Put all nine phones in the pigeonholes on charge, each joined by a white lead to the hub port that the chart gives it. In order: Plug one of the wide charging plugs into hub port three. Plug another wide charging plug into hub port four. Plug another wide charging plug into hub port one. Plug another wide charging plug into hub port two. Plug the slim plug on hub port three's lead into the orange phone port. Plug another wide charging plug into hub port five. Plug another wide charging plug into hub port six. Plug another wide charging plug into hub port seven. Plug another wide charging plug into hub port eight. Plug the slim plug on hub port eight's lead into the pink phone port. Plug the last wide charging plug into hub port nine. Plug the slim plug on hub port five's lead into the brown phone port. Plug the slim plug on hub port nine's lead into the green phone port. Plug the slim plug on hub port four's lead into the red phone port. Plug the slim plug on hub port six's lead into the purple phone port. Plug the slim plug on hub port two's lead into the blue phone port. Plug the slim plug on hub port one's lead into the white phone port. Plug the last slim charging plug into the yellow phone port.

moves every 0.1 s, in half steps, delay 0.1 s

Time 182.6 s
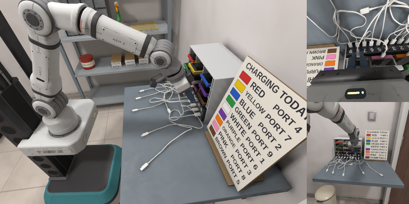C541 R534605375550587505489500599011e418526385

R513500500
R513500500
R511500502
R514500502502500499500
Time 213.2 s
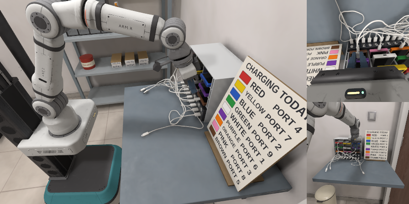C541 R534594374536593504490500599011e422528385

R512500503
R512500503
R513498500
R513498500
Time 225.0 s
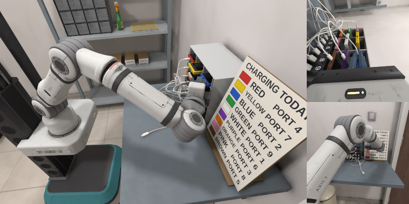C541 R538583376534502594500400502006e441548359

hold
hold
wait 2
R500500500500500500500
hold
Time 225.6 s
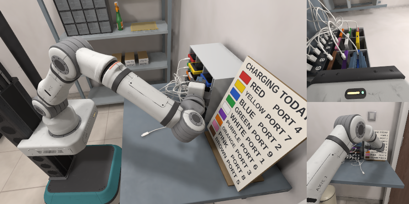C541 R538583376534502594500400502006e441548359

hold
hold
R500500500500500500513
hold
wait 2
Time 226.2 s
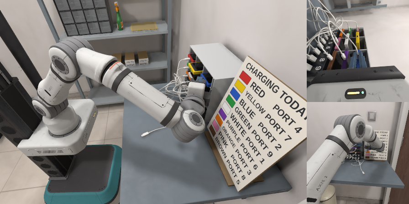C541 R538583376534502594500400502011e441548359

R500500500
hold
R498500497
R489498486500502500500
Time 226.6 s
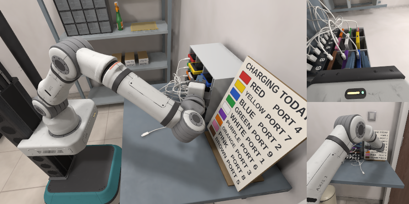C541 R538583376534502594500400502019e441548359

R473498475499500498500
R449502466494490499500
R427512477489478498500
R416524511479460496500
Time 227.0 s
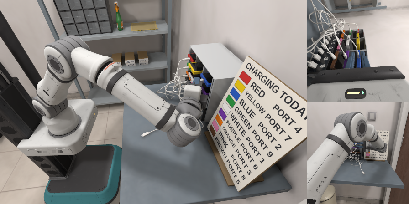C541 R531583371531504595500400504019e437546356

R410532550471444492500
R412536569467436490500
R412536572466436488500
R409534572469436486500
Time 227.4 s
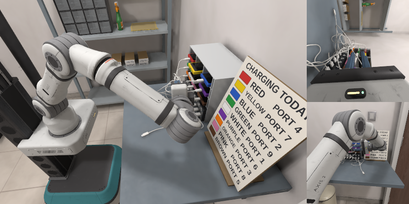C541 R513590380495522598489403521019e438544362

R407536573470434483500
R406536571470434480500
R409536572471430475500
R419534572470418467500
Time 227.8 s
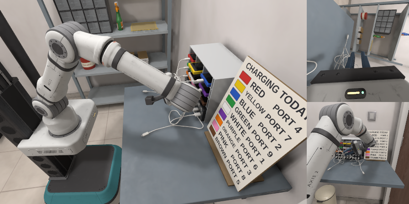C541 R494597394459544580465411530019e435538374

R437532566470408460500
R458526554472404453500
R477518543479404449500
R493514533486406445500
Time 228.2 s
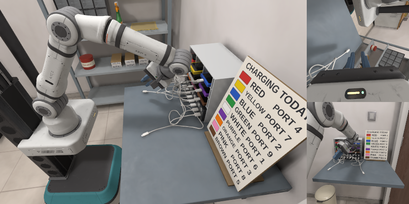C541 R483603406439571535427432510019e429532391

R500512530493408445500
R502512526502408446500
R504512525509408446500
R504512522517410447500
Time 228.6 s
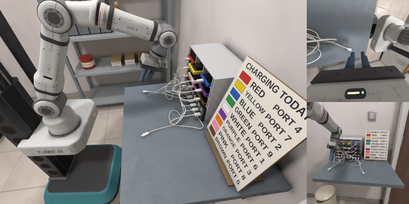C541 R482606412461592499417464458019e416525398

R505518519521418451500
R505540516522432463500
R506560511519452475500
R504560505510476487500
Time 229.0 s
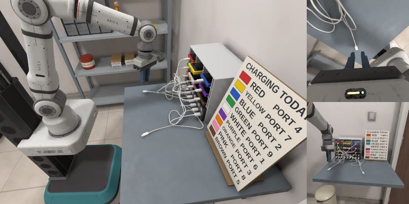C541 R483613416491600500446496416019e404520397

R501542502504492495500
R500520500
R500506500
hold
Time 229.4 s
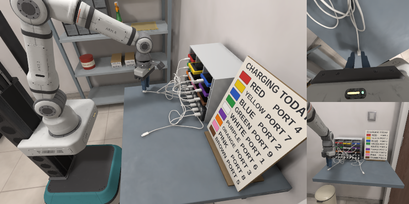C541 R483620416495600503451500413019e405521397

hold
R499510498501500502500
R499518496502500503500
R498526494501500504500
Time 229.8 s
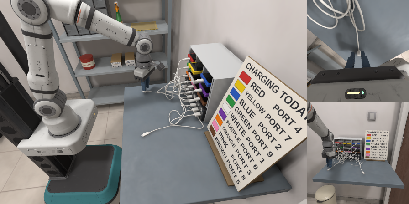C541 R483622416494600504451500413019e406521397

R499526496501500504500
R499522498
R500514500
R498506501
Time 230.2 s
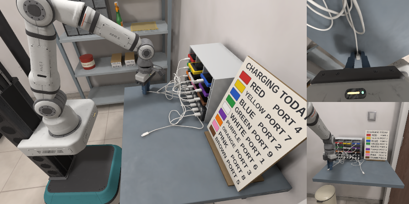C541 R483626415492600504451500413019e409522398

hold
R500500500
R500500500500500500481
hold
hold
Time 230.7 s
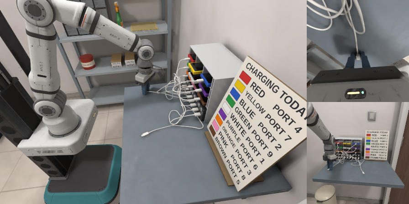C541 R483626415492600504451500413012e409522398

hold
hold
hold
R503484500501510502500
R506464498502522503500
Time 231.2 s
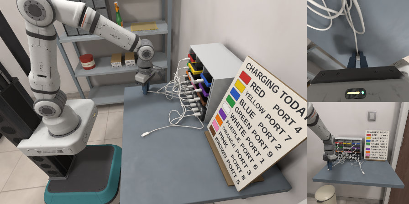C541 R483626415492600504449500414011e409522398

R512442493506546505500
R522430486508570507500
R531430479509590506500
R538438474509600506500
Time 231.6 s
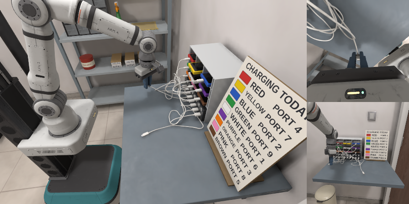C541 R488613413492599513417501444011e407521395

R540442470511604504500
R540442467511606502500
R539442465510606500500
R542442466512604499500
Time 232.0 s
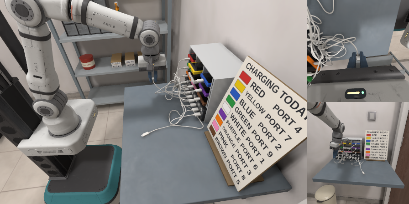C541 R496601407504597522401500515011e404520392

R549452465510604497500
R556458465511604494500
R565470466508606491500
R573482467507604490500
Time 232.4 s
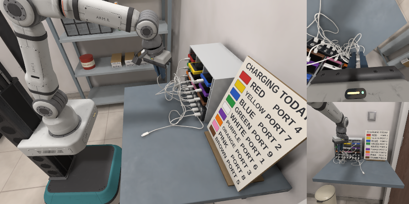C541 R507592400523595519437500578011e403520391

R581500471506596491500
R580512477504580492500
R563522487501550494500
R542524499499522496500
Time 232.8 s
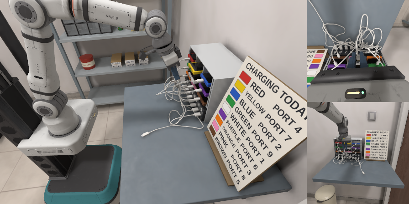C541 R522594395535594505487500599011e411522391

R518516501
R507506500
hold
hold
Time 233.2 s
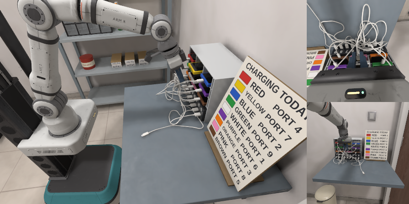C541 R525596395536593503490500599011e413523392

hold
R502500503
R508500504
R511500504
R512500503
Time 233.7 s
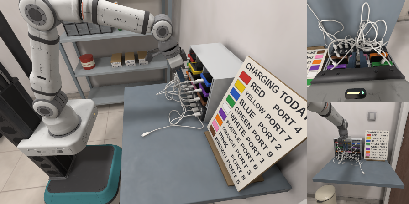C541 R526596396536593503490500599011e414524392

R511500502
R511500502
R511498502
R511498502
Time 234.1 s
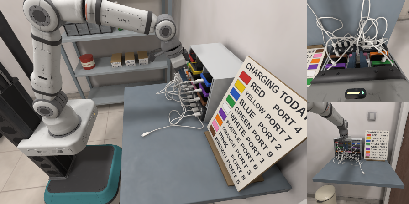C541 R529596396536593503490500599011e417525392

R513500500
R513500500
R514498502
R512498503
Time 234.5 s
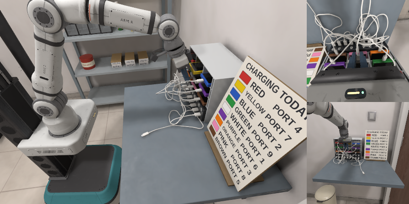C541 R531596396536593504490500599011e419526392

R511500502
R511500502
R511498502
R513498500
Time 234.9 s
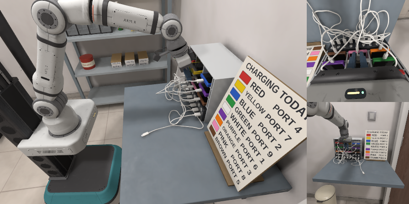C541 R533596397535594503490500599011e421527392

R516498501
R518500501
R518500501
R521498501
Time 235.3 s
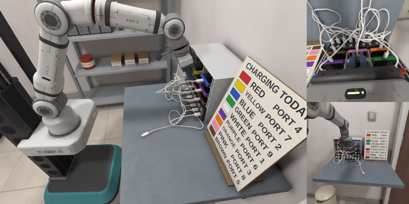C541 R534596397534594503490500599011e423528392

R503502500500500500500
R503502500500500497500
hold
hold
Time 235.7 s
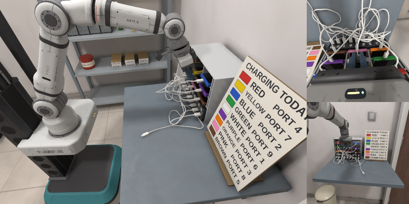C541 R534596397535594504490500599011e423528392

hold
hold
R500500500
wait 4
R500500500500500500510
R500500500500500500508
hold
hold
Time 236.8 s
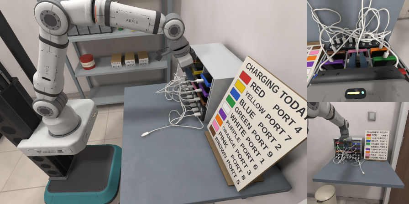C541 R534596397535594504490500599015e423528392

hold
hold
R497494500
R489482498500500497500
R475470497500510497500
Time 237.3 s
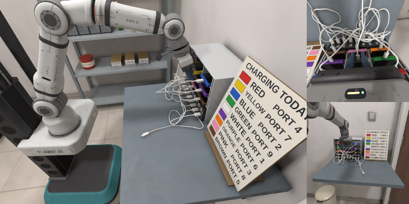C541 R534596397535594504490500599019e421527392

R457460493500532500500
R451464492501558502500
R456480491502580503500
R463496488501594504500
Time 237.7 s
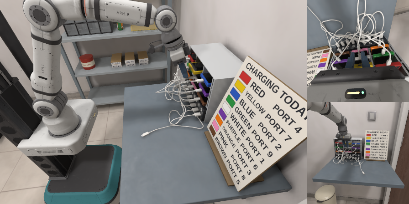C541 R526589395535594494518500598019e413523394

R464504485502600506500
R459508476502602503500
R454512462504602502500
R449520449504600502500
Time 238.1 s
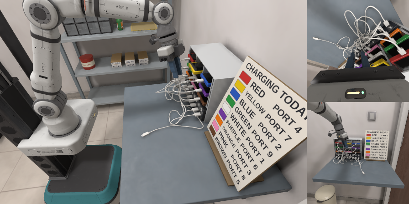C541 R518590391521595475577500564019e415524395

R442528431504600502500
R438534419503600500500
R435538411503598500500
R435538411503596500500
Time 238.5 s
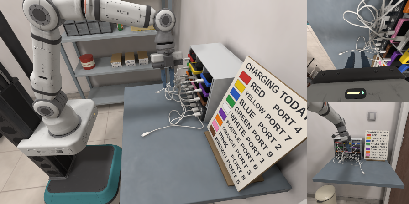C541 R506596377500595470600500499019e415524391

R434538412503596500500
R435540414503596500500
R436540416503596498500
R444548427502586499500
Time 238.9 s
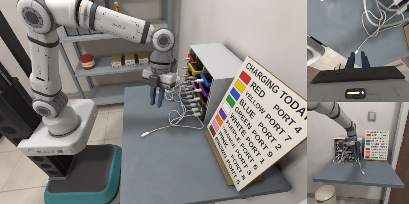C541 R493604359481596478577501436019e415525384

R460564447500562500500
R477570470500536500500
R490558487
R498536497499504498500
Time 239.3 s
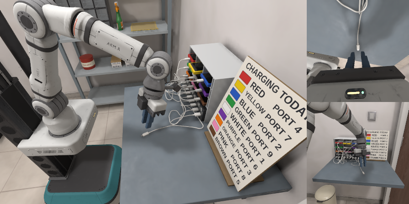C541 R486616349475596488547501412019e418526379

hold
R500504500
hold
hold
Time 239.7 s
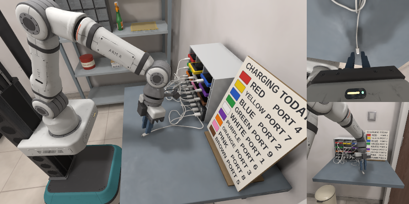C541 R486620349475596487546500411019e418526379

R500510500
R498520501
R498526501
R500524500500502500500
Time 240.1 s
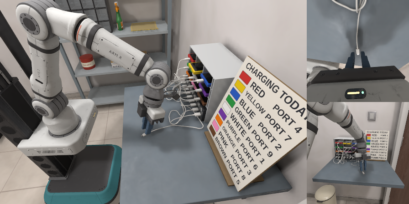C541 R486622349475596487546500411019e419527379

R500520500
R500516500
hold
hold
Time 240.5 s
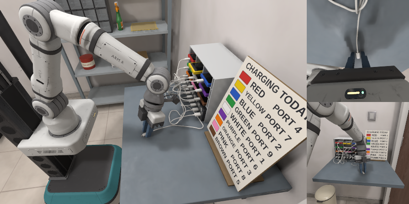C541 R486626349475596487546500411019e421528379

R500502500500500500481
hold
hold
hold
hold
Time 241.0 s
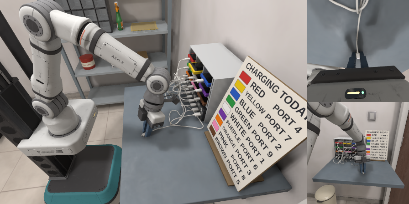C541 R485626349475596488546500411011e421528379

hold
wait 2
R502486499500492500500
R504468502500482500500
R510442510500460500500
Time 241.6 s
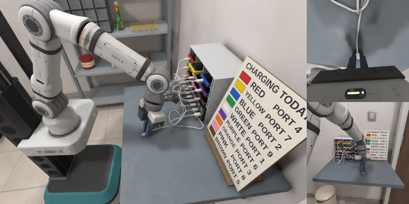C541 R486623349476596486551500414011e419527379

R517430522500440500500
R525428533500418500500
R528438544500406500500
R532444549500400500500
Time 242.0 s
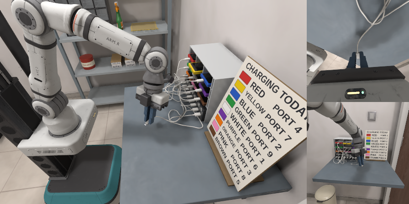C541 R490610355486596476587500451011e412523385

R531444551500400500500
R533444553499398498500
R534444555499398498500
R535446556500398500500
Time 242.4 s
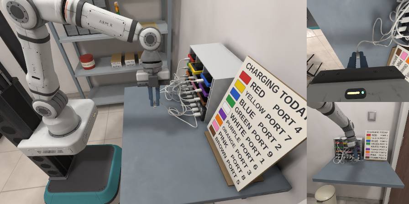C541 R497598366506596473598500521011e404520389

R536446558500400500500
R543450563500398500500
R551454567500398500500
R560460570500398500500
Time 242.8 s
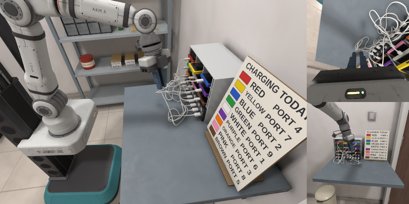C541 R507587381523596486553500585011e401519391

R563464570500400500500
R564470567500406500500
R563480560500418500500
R555496539499448498500
